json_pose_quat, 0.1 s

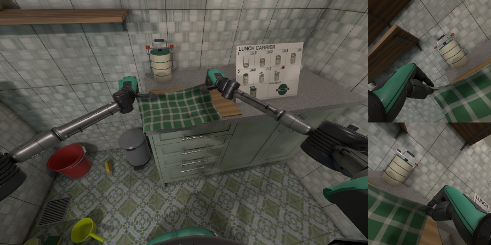R 730 -280 1024, 66 1 -75, 75 0 66, 0, tips 13 41 125, 17 51 126, 6 45 63, -10 43 56, -22 42 51. L 726 89 1023, 66 -2 -75, -75 0 -66, 0, tips 11 -40 125, 17 -51 125, 6 -45 63, -10 -43 56, -22 -42 51. Base. Head -12 42. Camera 104 -17 1382, 69 -15 -71, -21 -98 1
{"right": {"position": [0.730, -0.280, 1.024], "rotation": [0.246, 0.660, 0.663, 0.253], "gripper": 0.000, "thumb": [0.013, 0.041, 0.125], "index": [0.017, 0.051, 0.126], "middle": [0.006, 0.045, 0.063], "ring": [-0.010, 0.043, 0.056], "little": [-0.022, 0.042, 0.051]}, "left": {"position": [0.726, 0.089, 1.023], "rotation": [0.242, -0.659, 0.665, -0.255], "gripper": 0.000, "thumb": [0.011, -0.040, 0.125], "index": [0.017, -0.051, 0.125], "middle": [0.006, -0.045, 0.063], "ring": [-0.010, -0.043, 0.056], "little": [-0.022, -0.042, 0.051]}, "base": [0.000, 0.000, 0.000], "head": [-0.208, 0.734]}

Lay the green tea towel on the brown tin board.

{"right": {"position": [0.707, -0.282, 1.027], "rotation": [0.257, 0.656, 0.659, 0.263], "thumb": [0.017, 0.061, 0.117], "index": [0.021, 0.032, 0.117], "ring": [-0.010, 0.042, 0.056]}, "left": {"position": [0.703, 0.089, 1.028], "rotation": [0.250, -0.656, 0.660, -0.268], "thumb": [0.017, -0.060, 0.117], "index": [0.021, -0.030, 0.116], "little": [-0.021, -0.041, 0.051]}, "head": [-0.207, 0.731]}
